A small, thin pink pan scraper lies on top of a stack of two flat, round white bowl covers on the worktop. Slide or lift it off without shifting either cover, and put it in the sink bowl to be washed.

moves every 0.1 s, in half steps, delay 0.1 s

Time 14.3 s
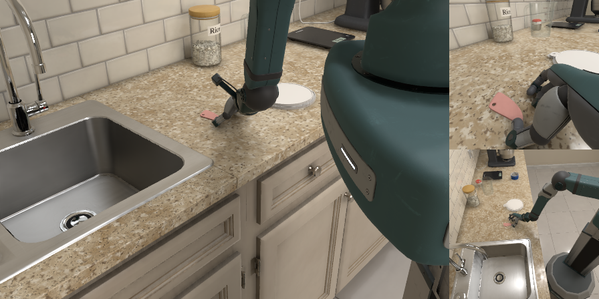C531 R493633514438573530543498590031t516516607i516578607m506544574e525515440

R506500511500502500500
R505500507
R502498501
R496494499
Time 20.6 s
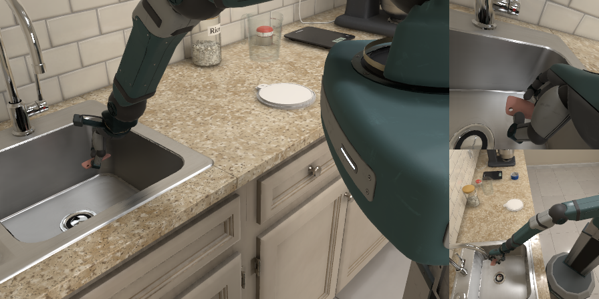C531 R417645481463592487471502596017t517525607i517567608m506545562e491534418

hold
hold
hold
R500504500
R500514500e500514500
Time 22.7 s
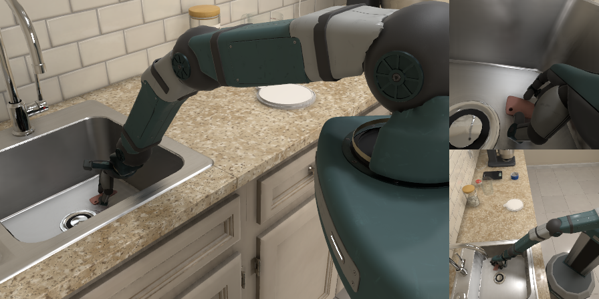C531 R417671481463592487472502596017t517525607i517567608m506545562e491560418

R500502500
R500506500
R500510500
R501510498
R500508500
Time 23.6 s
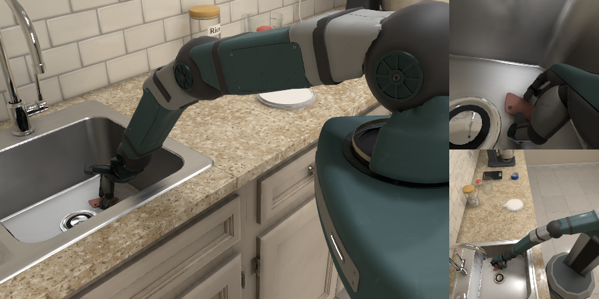C531 R417675481463592487472502596016t517525607i517566608m506545562e492564417

R501510498t500502500i500498500m500500501
R500510500t500502500i500498500
R500508500t501503502i500497502m500499512
R500500500t500504502i500497502
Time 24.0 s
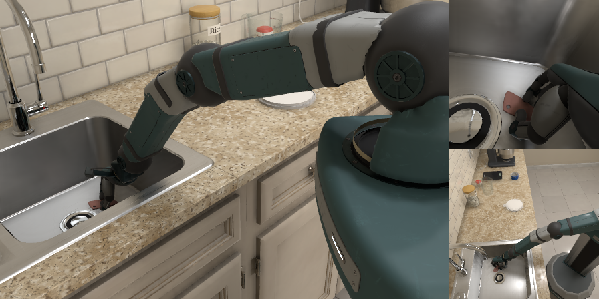C531 R417676481463592487472502596008t517529605i518560606m506545563e492567416

Rt500504501i500497501
Rt500504500i501495500
Rt500504500
Rt500504500i501496500
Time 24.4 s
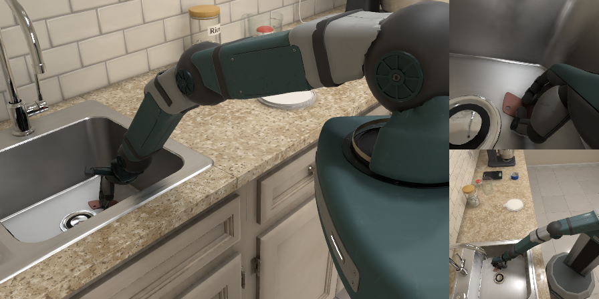C531 R417676481463592487472502596002t518534606i519556607m506544574e492566417

Rt500498500i499504500
Rt498482500i497523500
R500500500t497473505i495539507
Rt498465515i495552513
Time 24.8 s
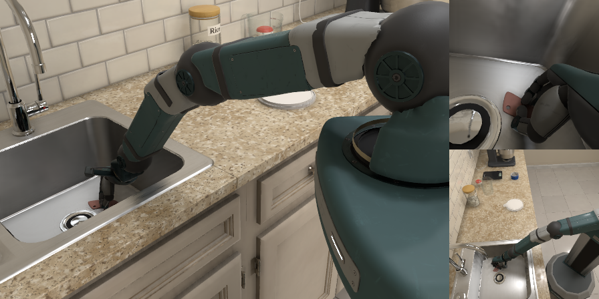C531 R417676481463592487472502596006t518532606i518560607m506544574e492566417

R500500500t497457512i499537510
R503508497t498472508i501528504
R498506496t499488502i501507499
R501486493t498500501i500496502
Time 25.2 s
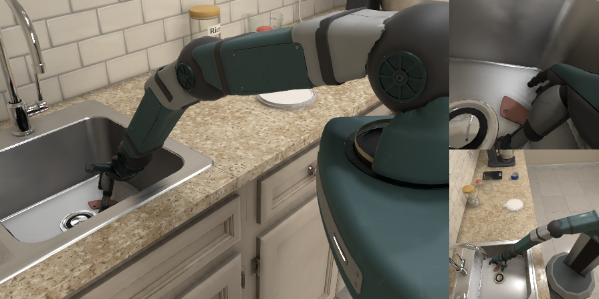C531 R417674482463592488472501596077t519486622i515612621m506544574e492564417

R502466494t498502501i499493503
R502444494501498498500t499502501
R505430494501496496500t499502501
R508418491501494496500i500498501
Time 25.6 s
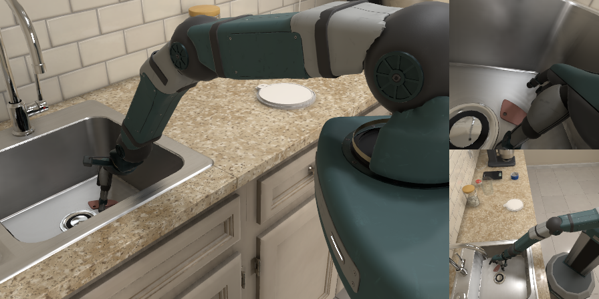C531 R418667481463592487471501596075t515486622i515607623m506544574e490554419

R512408486502494494500
R514402483504492493500
R516400482504490493500
R517402480502490491500
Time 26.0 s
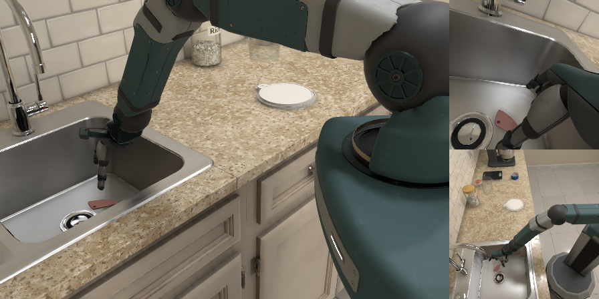C531 R421647478467594488466500594072t515488623i515605624m506544574e490531419

R517404480502490491500
R517412480502490491500
R517422480502490491500
R513438485504490493500
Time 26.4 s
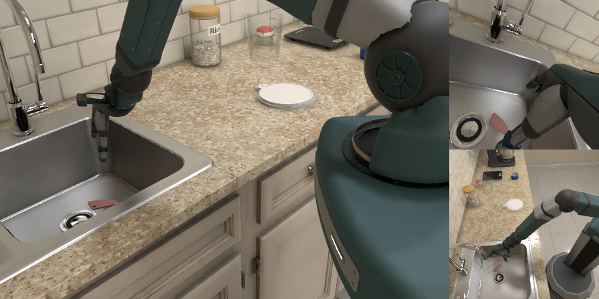C531 R425627474474596488460500592072t515488623i515605624m506544574e494510415

R510452488502492494500
R506466490501496496500
R504478493500496497500
hold
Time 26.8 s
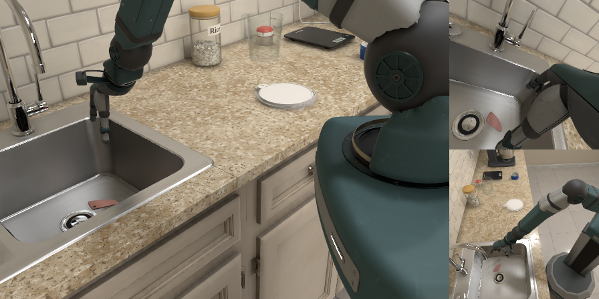C531 R428615471478597489455500589072t515488623i515605624m506544574e497500411

R500498500
hold
R500500500500500500500
hold
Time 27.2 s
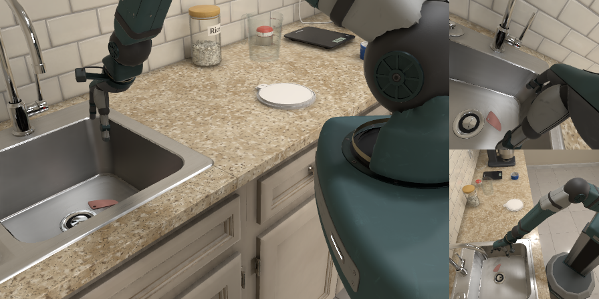C531 R428614471479597489454500589072t515488623i515605624m506544574e497499411

hold
hold
hold
hold
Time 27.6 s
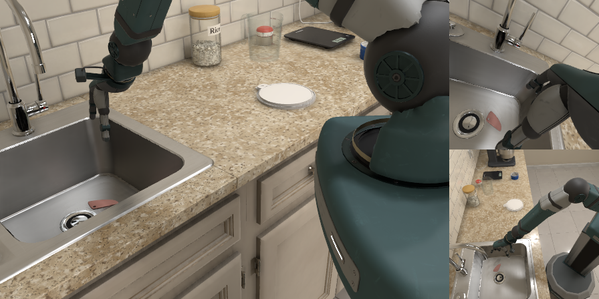C531 R428614471479597489454500589072t515488623i515605624m506544574e497499411

hold
hold
hold
hold
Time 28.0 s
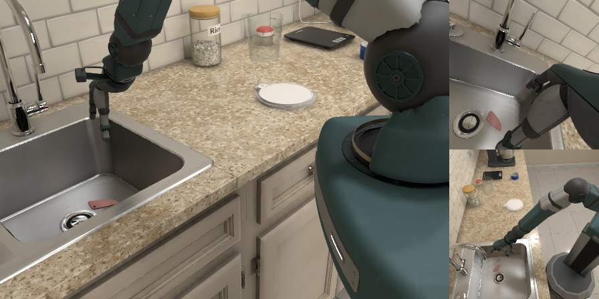C531 R428614471479597489454500589072t515488623i515605624m506544574e497499411

done
